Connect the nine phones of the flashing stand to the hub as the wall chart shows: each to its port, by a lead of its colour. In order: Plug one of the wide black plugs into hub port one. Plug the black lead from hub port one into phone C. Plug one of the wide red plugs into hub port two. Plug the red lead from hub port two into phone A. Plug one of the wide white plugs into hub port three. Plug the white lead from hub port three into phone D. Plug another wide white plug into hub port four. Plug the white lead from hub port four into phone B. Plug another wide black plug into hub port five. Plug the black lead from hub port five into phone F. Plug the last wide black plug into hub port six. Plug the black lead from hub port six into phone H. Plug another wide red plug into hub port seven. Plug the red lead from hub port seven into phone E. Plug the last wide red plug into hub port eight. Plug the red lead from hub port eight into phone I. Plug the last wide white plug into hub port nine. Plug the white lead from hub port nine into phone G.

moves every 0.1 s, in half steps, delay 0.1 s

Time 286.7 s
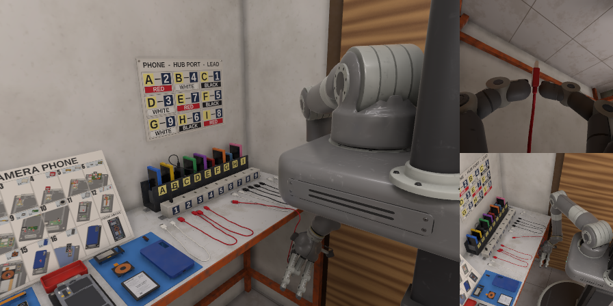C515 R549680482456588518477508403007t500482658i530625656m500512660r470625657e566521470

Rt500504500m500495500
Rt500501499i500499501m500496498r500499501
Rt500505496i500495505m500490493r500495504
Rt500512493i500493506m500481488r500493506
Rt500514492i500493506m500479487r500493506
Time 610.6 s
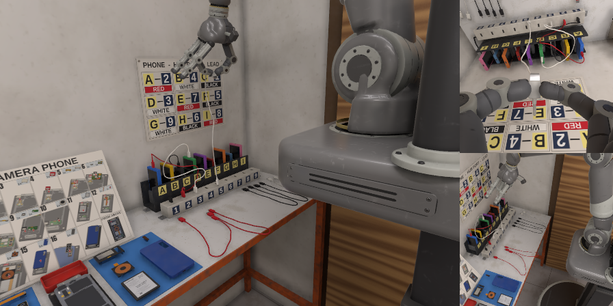C515 R485497494485596525415500447008t500481658i530625657m500513659r470624658e545404396

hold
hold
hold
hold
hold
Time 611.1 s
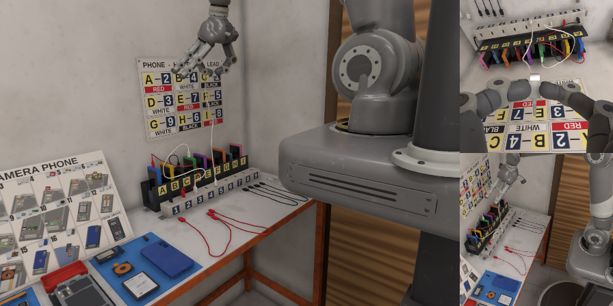C515 R485497494485596525415500447008t500481658i530625657m500513659r470624658e545404396

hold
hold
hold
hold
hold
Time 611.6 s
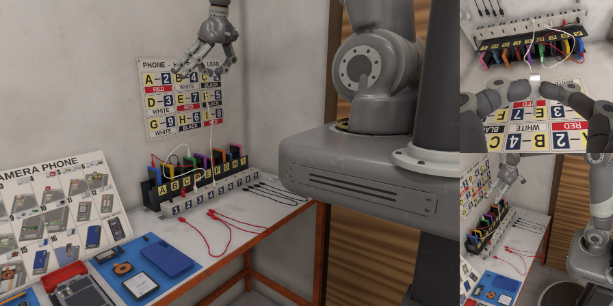C515 R485497494485596525415500447008t500481658i530625657m500513659r470624658e545404396

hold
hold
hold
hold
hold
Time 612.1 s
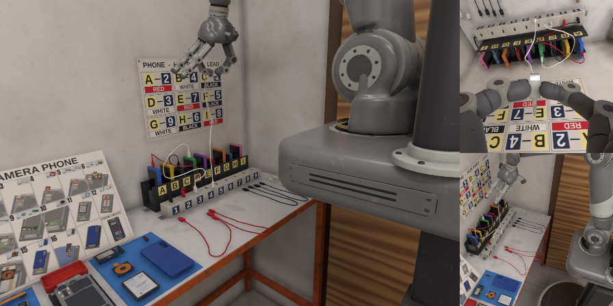C515 R485497494485596525415500447008t500481658i530625657m500513659r470624658e545404396

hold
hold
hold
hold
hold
